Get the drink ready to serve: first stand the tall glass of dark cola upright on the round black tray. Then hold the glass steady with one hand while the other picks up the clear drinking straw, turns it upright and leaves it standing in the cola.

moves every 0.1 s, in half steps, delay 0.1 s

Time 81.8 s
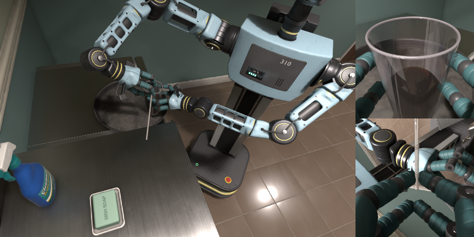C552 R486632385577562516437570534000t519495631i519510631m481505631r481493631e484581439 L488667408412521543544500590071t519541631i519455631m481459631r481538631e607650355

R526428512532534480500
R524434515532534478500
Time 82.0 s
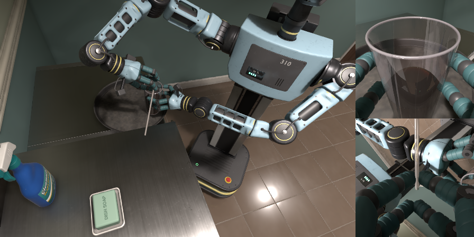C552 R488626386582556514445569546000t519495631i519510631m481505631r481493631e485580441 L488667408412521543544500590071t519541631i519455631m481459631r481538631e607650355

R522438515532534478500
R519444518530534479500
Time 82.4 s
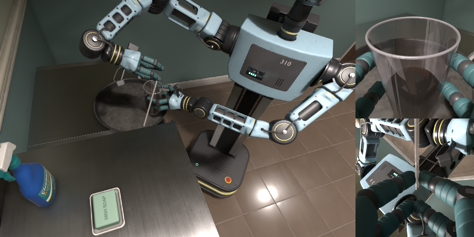C552 R491616388589545506463565567000t519495631i519510631m481505631r481493631e486580447 L488667408412521543544500590071t519541631i519455631m481459631r481538631e607650355

R513458521532534480500e508498541
R512462524532534480500
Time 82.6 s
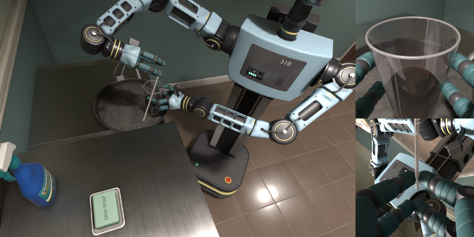C552 R492613390592540500474560575000t519495631i519510631m481505631r481493631e486580451 L488667408412521543544500590071t519541631i519455631m481459631r481538631e607650355

R510468524532534478500
R508472527530534479500
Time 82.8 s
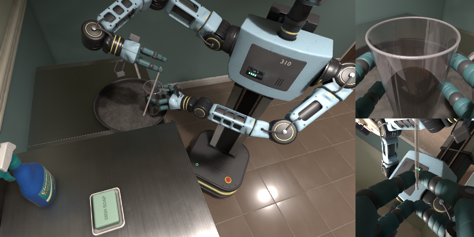C552 R492610391594535495485555582000t519495631i519510631m481505631r481493631e487579455 L488667408412521543544500590071t519541631i519455631m481459631r481538631e607650355

R506476527530534480500
R507482529530534480500e519492547
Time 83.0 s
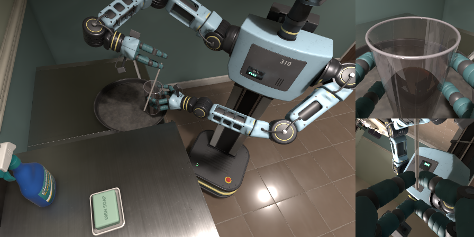C552 R492608393595530488496548588000t519495631i519510631m481505631r481493631e488580459 L488667408412521543544501590071t519541631i519455631m481459631r481538631e607650355

R505486532530534480500e526480541
R504488532530534480500
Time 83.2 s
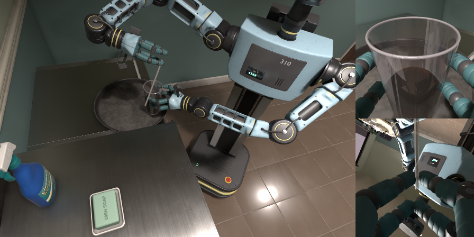C552 R493607395595526481507540591000t519495631i519510631m481505631r481493631e490578463 L488667408412521543544501590071t519541631i519455631m481459631r481538631e607650355

R502490533530534480500
R502490533530534480500t500505498i500490496
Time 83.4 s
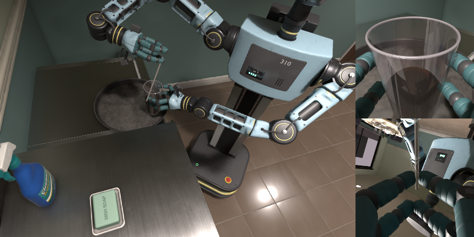C552 R493606398594523474518532593000t519495631i519510631m481505631r481493631e493576466 L488667408412521543544501590071t519541631i519455631m481459631r481538631e607650355

R502490533530534480500
R502490533530534480500
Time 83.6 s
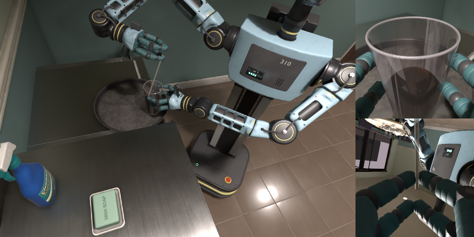C552 R492605400592520467529522593000t519495631i519510631m481505631r481493631e496573469 L488667408412521543544501590071t519541631i519455631m481459631r481538631e607650355

R502490533530532480500
R503492528527528483500e532482529
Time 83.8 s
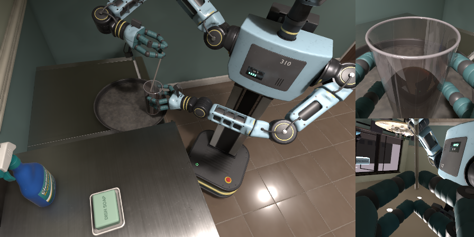C552 R492604403590518460538512591000t519495631i519510631m481505631r481493631e500570470 L488667408412521543544501590071t519541631i519455631m481459631r481538631e607650355

R502492524523524486500e524496533
Re515504527
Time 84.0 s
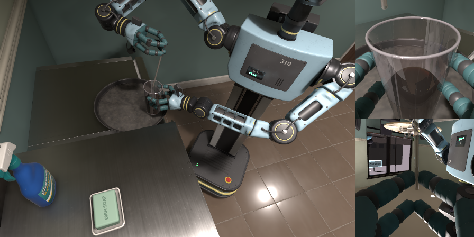C552 R492604405587517454545504589000t519495631i519510631m481505631r481493631e502569473 L488667408412521543544501590071t519541631i519455631m481459631r481538631e607649355

R502498510509508496500
hold
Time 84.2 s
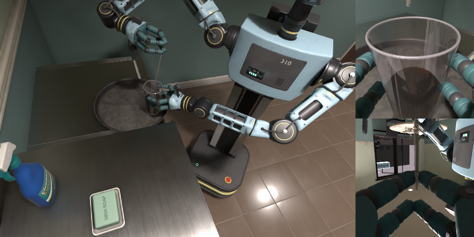C552 R492603405586517452548501588000t519495631i519510631m481505631r481493631e503569475 L488667408412521543544501590071t519541631i519455631m481459631r481538631e607649355

hold
hold
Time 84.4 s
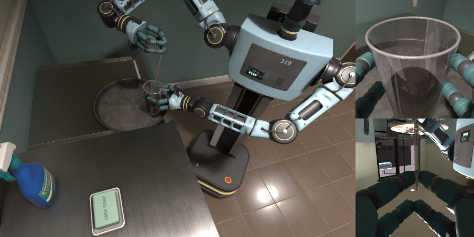C552 R492604406586518452549500587000t519495631i519510631m481505631r481493631e503569475 L488667408412521543544501590071t519541631i519455631m481459631r481538631e607649355

R504522501
R502548501
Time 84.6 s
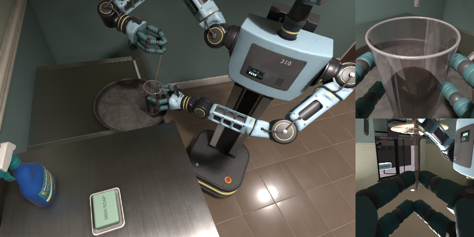C552 R492604406586518452549500587000t519495631i519510631m481505631r481493631e503569475 L488667408412521543544501590071t519541631i519455631m481459631r481538631e607649355

R502580501
R500604502
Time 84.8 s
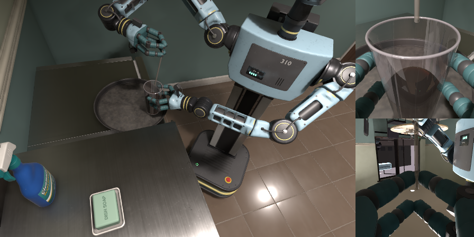C552 R492610406586517452549500587000t519494631i519510631m481505631r481493631e501571475 L488667408412521543544501590071t519541631i519455631m481459631r481538631e607649355

R500616502
R500622502e459550485
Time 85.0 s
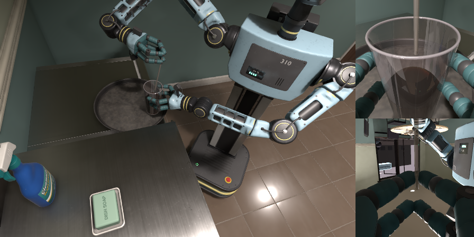C552 R491619406586517452549500587000t519494631i519510631m481505631r481493631e498575475 L488667408412521543544501590071t519541631i519455631m481459631r481538631e607649355

R502622501
R502618501
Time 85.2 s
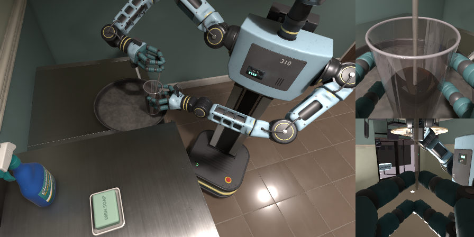C552 R491629406586517452548500587000t519494631i519510631m481505631r481493631e495579473 L488667408412521543544501590071t519541631i519455631m481459631r481538631e607650355

R502600501
R503580503
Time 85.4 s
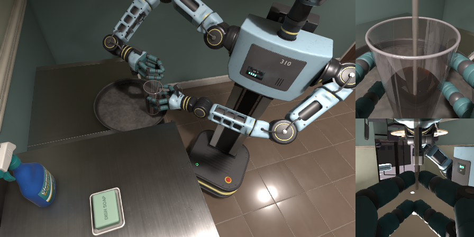C552 R491638406586517452548500587000t519494631i519510631m481505631r481493631e492584472 L488667408412521543544500590071t519541631i519455631m481459631r481538631e607650355

R503562503
R502548501
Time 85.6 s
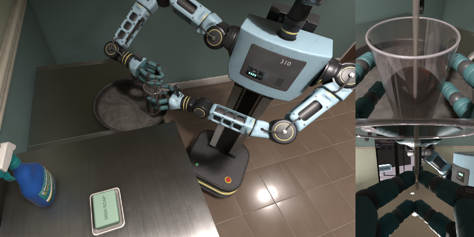C552 R491644406586517452549500587000t519495631i519510631m481505631r481493631e490587472 L488667408412521543544500590071t519541631i519455631m481459631r481538631e607650355

R502530501
hold
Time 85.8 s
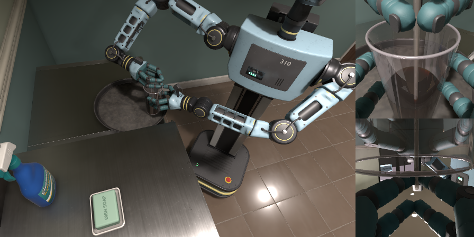C552 R491647406586517452549500587000t519495631i519510631m481505631r481493631e489589471 L488667408412521543544500590071t519541631i519455631m481459631r481538631e607650355

R502504501499500502500
hold
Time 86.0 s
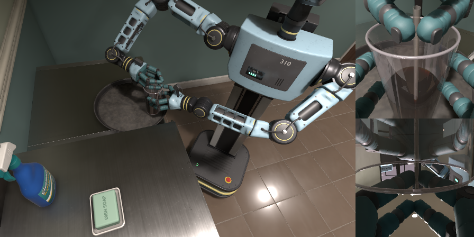C552 R491647406586517452549500587000t518495631i519510631m481505631r481493631e489589471 L488667408412521543544500590071t519541631i519455631m481459631r481538631e607650355

hold
R502500500
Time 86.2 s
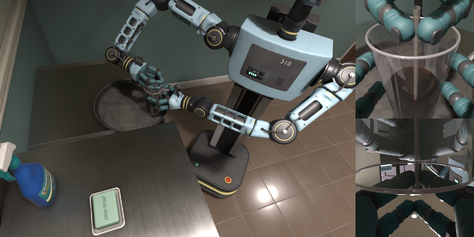C552 R491647406586518452549501587000t518495631i519510631m481505631r481493631e489589471 L488667408412521543544501590071t519541631i519455631m481459631r481538631e607650355

Rt500504499i500492497m500494498r500505498
Rt500501499i500497499m500498499r500502499
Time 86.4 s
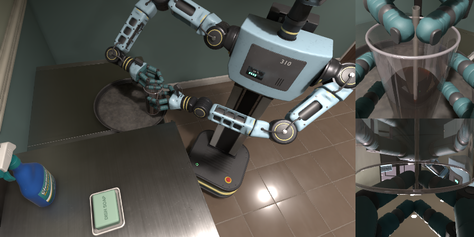C552 R491647406586518452549501587000t518494631i519510631m481505631r481493631e489590471 L488667408412521543544501590071t519541631i519455631m481459631r481538631e607650355

Rt500499500i500501500m500501500r500499500
Rt500497500i500504500m500503500r500497500
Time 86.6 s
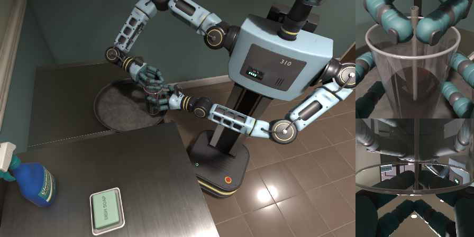C552 R491648406586518452549501587001t518493631i519511632m481506631r481492631e489590471 L488667408412521543544501590071t519541631i519455631m481459631r481538631e607650355

Rt500495500i500505500m500505500r500495500
Rt500487500i500511500m500513500r500488500
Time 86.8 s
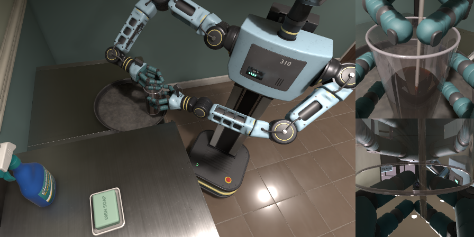C552 R491648406586518452549501587005t518491632i519513631m481508631r481490631e489590471 L488667408412521543544501590071t519541631i519455631m481459631r481538631e607650355

R504498501i500508500r500490500
hold
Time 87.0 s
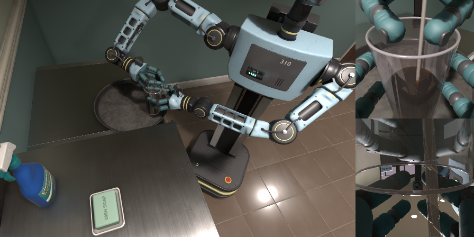C552 R491648406586518452549501587019t518483631i519519632m481515631r481483631e489590471 L488667408412521543544501590071t519541631i519455631m481459631r481538631e607650355

Ri500502500m500505500r500497500
hold
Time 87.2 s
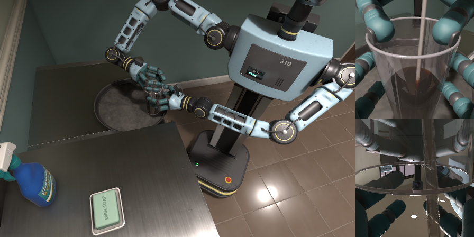C552 R491648406586518452549501587024t518480631i519520632m481519631r481481631e489590471 L488667408412521543544501590071t519541631i519455631m481459631r481538631e607650355

hold
hold
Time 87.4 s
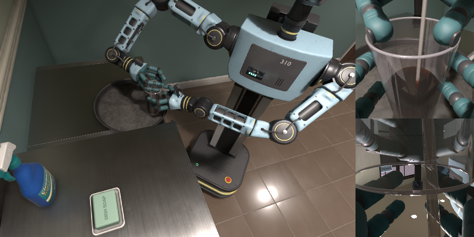C552 R491648406586518452549501587024t518480631i519520632m481520631r481480631e489590471 L488667408412521543544501590071t519541631i519455631m481459631r481538631e607650355

R484488512501500506500t500489500i500511500m500511500r500488500 L502504501t500490500i500516499m500516498r500484498
R464476523503498512500t500477500i500523500m500523500r500476500 Lt500501500i500501500m500501500r500501500
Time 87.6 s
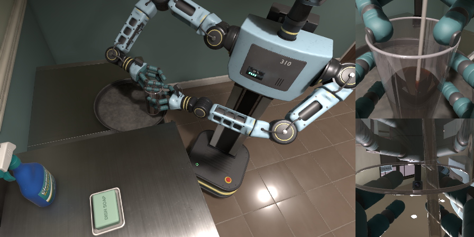C552 R491647406586518452549501587027t518478631i519522632m481521631r481479631e489589471 L488667408412521543544501590071t519542631i519454631m481459631r481538631e607650355

R440466533505496521500t500467500i500533500m500534500r500466500 Lt500502500i500498500m500498500r500502500
R427464538507494531500t500466500i500537499m500536500r500465500 Lt500504500i500496500m500496500r500504500
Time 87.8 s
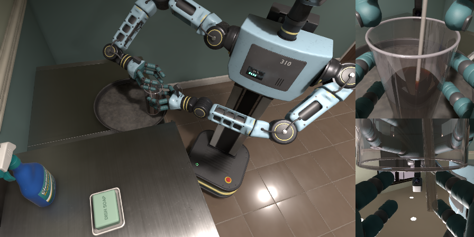C552 R486645409585523453548502588062t518460632i519538632m481538632r481462632e490588471 L488668408412521543544501590074t519543631i519453631m481458631r481540631e607650355

R426472534509492539500t500477500i500528499m500528499r500472499 Lt500510500i500490500m500489500r500513500
R433484528511492545500t500485499r500483499 L506498499t500523499i500480499m500477499r500526499
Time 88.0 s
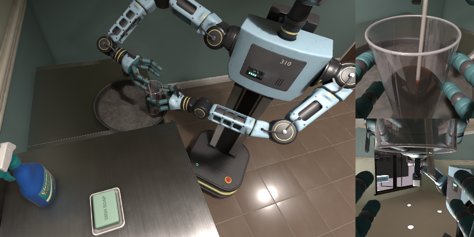C552 R480643412583533455546505589103t518440632i519559632m481558632r481442632e491586471 L488668408412521543544500590080t519547631i519450631m481455631r481543631e607650355

R441494520513490546500 L522492491t500520500i500483500m500478500r500524500
R446500517514490548500 L544484479i500489500m500485500r500516500
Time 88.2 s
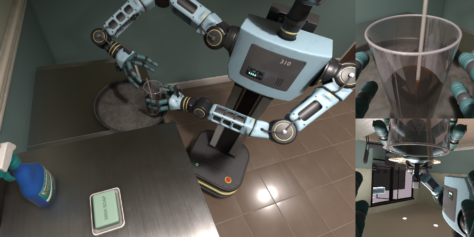C552 R474643414580544459543508590112t518435632i519566631m481565631r481435631e491585471 L488668408412521543544500590110t519563631i519437631m481440631r481560631e608650355

R448504514512490549500 L569476469i500497500
R449506512512490551500e504476489 L587468459m500499500r500501500
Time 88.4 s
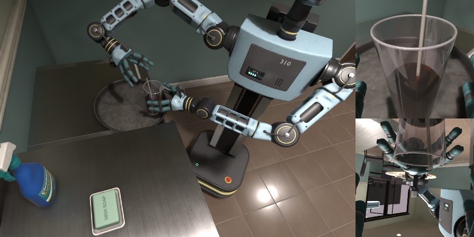C552 R470643415574556463539510592112t518434631i519566631m481565631r481434631e491584471 L493666405412521543544500590112t519567631i519434631m481434631r481566631e612653352

R449510510512490551500 L598458454499498494500
R450516508512492551500 L602448453495494489500
